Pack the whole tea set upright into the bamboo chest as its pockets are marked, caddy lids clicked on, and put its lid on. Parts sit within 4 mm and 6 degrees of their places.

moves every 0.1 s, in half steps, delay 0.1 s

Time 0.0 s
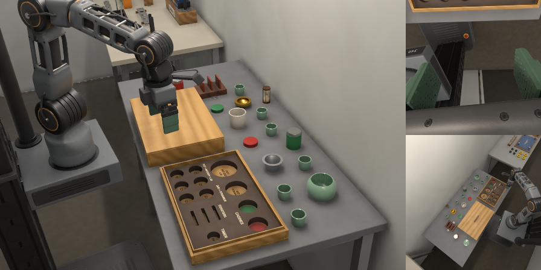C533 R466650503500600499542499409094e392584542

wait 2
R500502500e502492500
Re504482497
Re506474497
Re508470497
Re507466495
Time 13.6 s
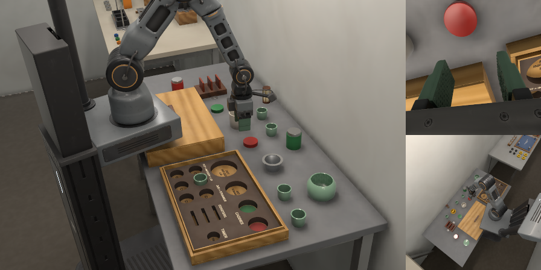C533 R522706589500600499519499402055e481583582

R544502600502482500500
R544504598502480500500
R544508598502480500500
R544512596502480500500
R541520593502482500500
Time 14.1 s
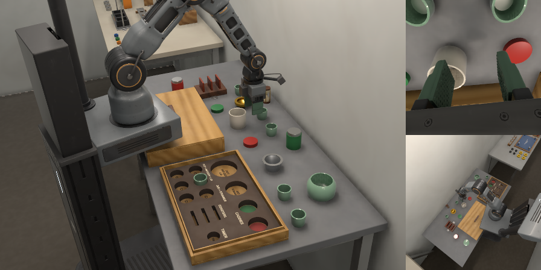C533 R533708616500600499536500407055e486591595

R538526585500486500500
R528532558500492500500
R515532532
R506522511502498498500
hold
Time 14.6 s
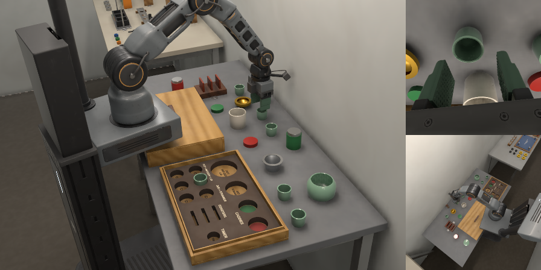C533 R539714629500600499542500409055e490601603

hold
hold
R507520505
R512538512
R508542511
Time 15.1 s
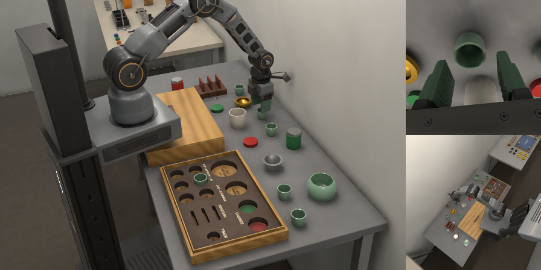C533 R540718630500600500543500410055e491602604

R503532504
R500516498
hold
R500500500
R500500500500500500482
hold
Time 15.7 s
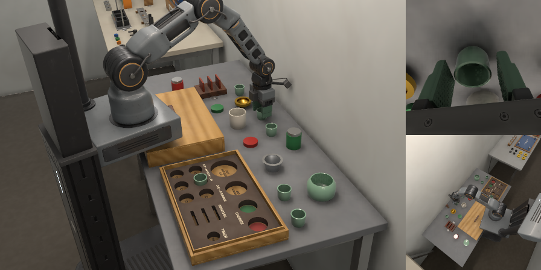C533 R541723631500600500543500410055e494608605

hold
hold
hold
hold
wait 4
R500476500
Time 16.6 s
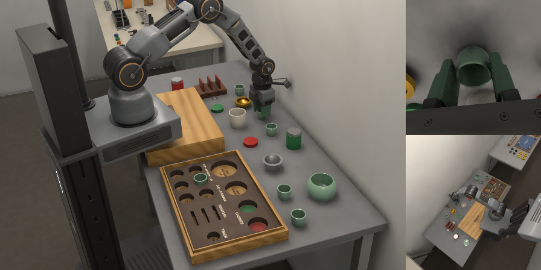C533 R541723631500600500543500410040e494608605

R497450496500502500500
R491426481500508500500
R482416462500516502500
R472424442500522502500
R466438424500526500500
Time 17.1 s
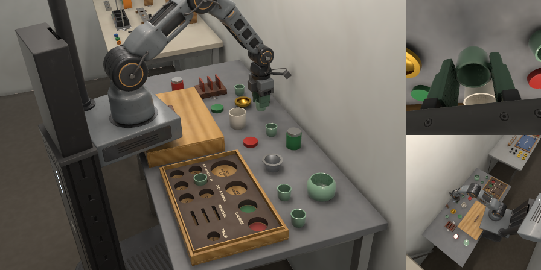C533 R538707626500600500535500406040e486593599

R460458413500528500500
R457472408498530502500
R456484404498530500500
R454492404498528500500
R454498404500528500500
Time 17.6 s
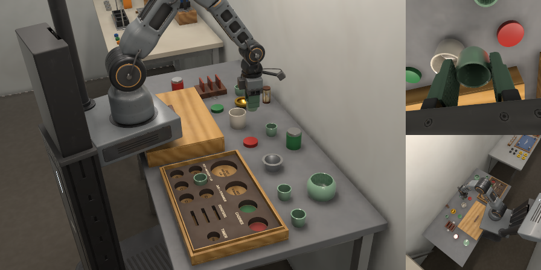C533 R527698602500600500510500400040e478581585

R454500402500528500500
R456500402498528500500
R456500402498528500500
R454500402500528502500
R454500402500528500500
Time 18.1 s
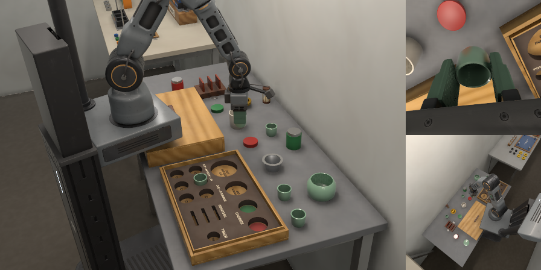C533 R515698575500600500483500401040e471575572

R456502402498528500500
R456500402498528500500
R454500402498528500500
R454502402498528500500
R456504402498528500500
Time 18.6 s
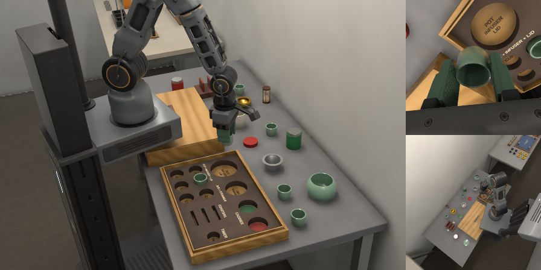C533 R503698549501600500458501409040e465573560

R456508402500528502500
R456516402500528502500
R457526406498528500500
R462542415498524500500
R469554430498518500500
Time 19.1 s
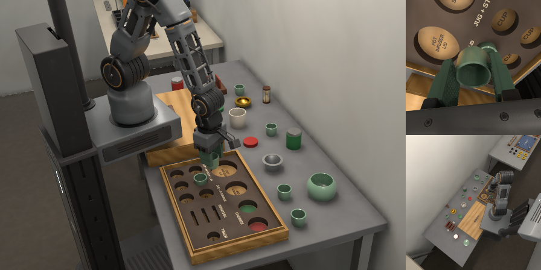C533 R493702526500600501438501422040e463576548

R481554456498512500500
R491546479
R499526492
hold
R500500500
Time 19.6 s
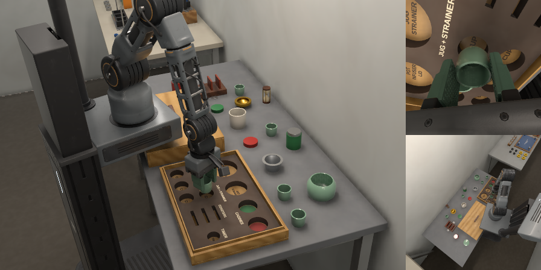C533 R488713516500600500431500428040e467584536

hold
R500502500
R502514500
R502524502
R502530502
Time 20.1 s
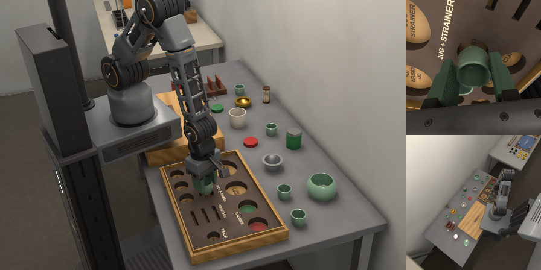C533 R488716516500600500431500428040e469586535

R500528500
R500522500
R500516500
hold
R500502500
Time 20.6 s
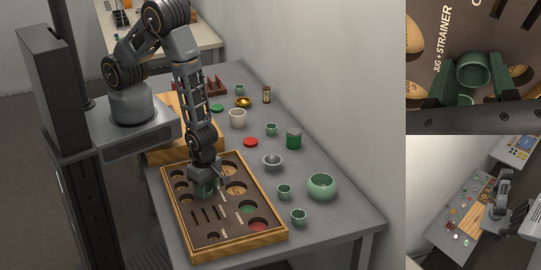C533 R488721516500600500431500428040e472590532

hold
hold
R500500500500500500510
hold
hold
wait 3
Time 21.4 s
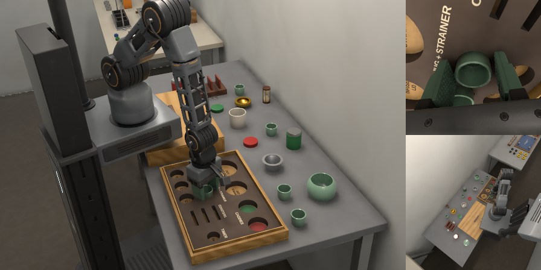C533 R488721516500600500431500428050e472590532

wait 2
R500476500
R503452504
R510448527
R523460555500496502505
R535474579500486502500
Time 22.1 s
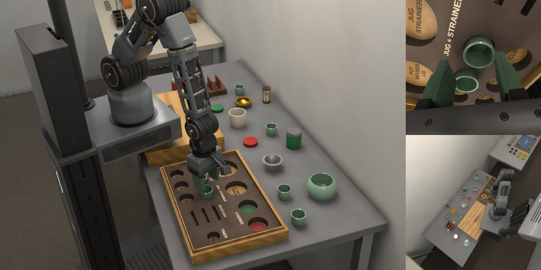C533 R491712522500600500432500427050e469582540

R540488597500476500500
R539496605502472500500
R539500607502470500500
R537500607500468500500
R534500608500468500500
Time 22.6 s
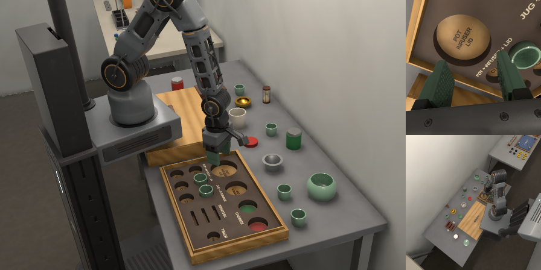C533 R500710546500600499450499414055e474580554

R530502611502470500500
R528502611502470500500
R526500611502468500500
R524500612502468500500
R520502612502470500500
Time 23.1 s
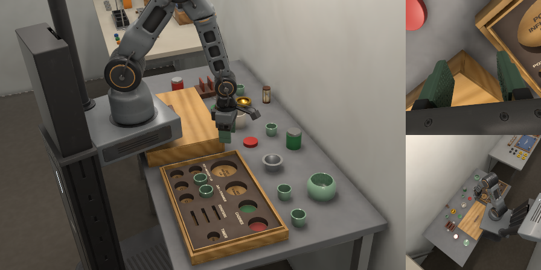C533 R507710576500600499476499403055e479580572

R518502613502468500500
R518500613502468500500
R518500615502468500500
R520502614502468500500
R518502613502470500500
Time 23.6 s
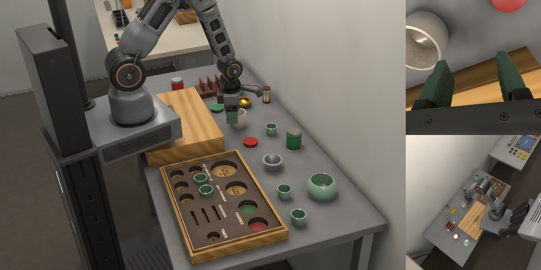C533 R512710608500600500508500400055e479584594

R518500613502470500500
R518500613500468500500
R518502615500468500500
R518502615502468500500
R516502613502468500500
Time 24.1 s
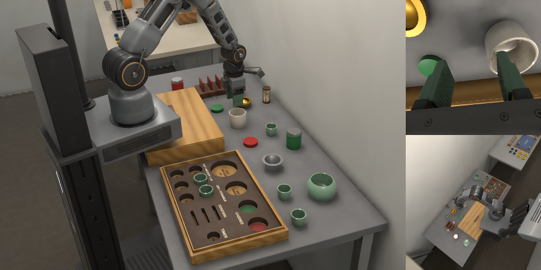C533 R516710636500600499533499406055e478589606

R516502611502468500500
R518502611502470502500
R518504611500470502500
R517508609500474500500
R516514601502480500500
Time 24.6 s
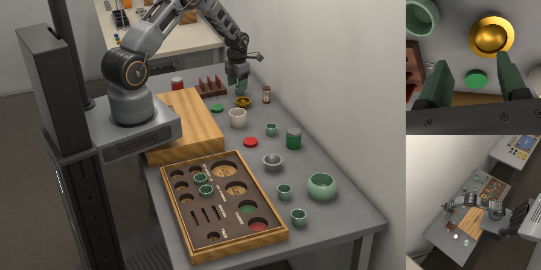C533 R520711666499600499558500419055e479601620

R512518575502488500500
R508520547
R503514522
hold
hold
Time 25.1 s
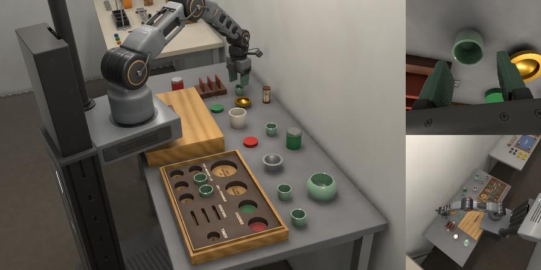C533 R522715680500600500564500423055e479614628

hold
hold
R503512506
R504524514
R502532512
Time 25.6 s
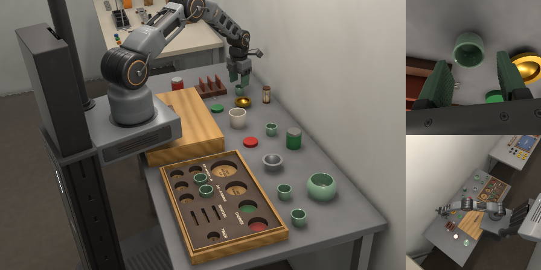C533 R522716681500600500564500423055e479615629

R501532506
R500526502
R500518500
R500510500
hold
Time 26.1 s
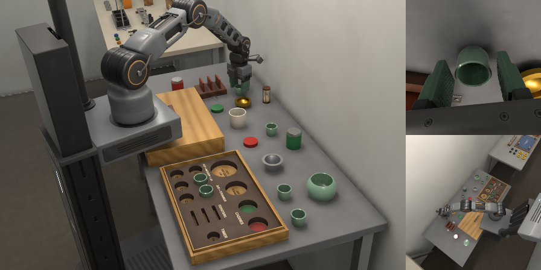C533 R522723682500600500564500423055e481621631

hold
R500498500500498500482
hold
R500500500
hold
hold
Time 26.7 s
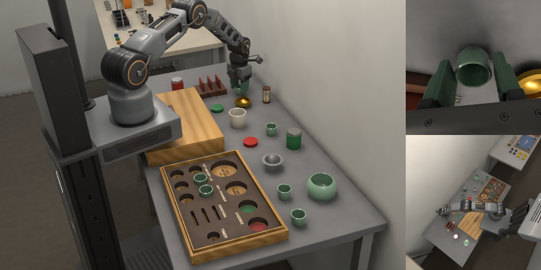C533 R522723683500600500565500424041e481622631

hold
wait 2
R500476498
R498448490
R497426470500502500500
R493422446500504500500
